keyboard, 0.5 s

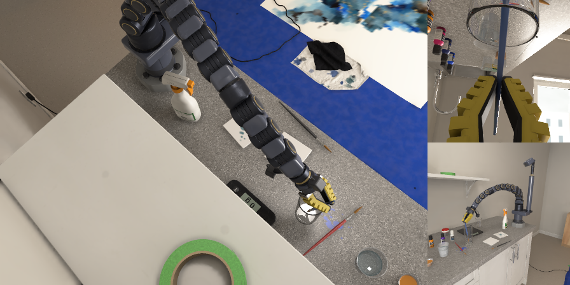R 142 843 186, 56 71 -43, 60 0 80, 0. Camera 1046, -12 92 37, 99 13 0

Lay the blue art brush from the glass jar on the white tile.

> a14 r71 w11 k5 l6 x1
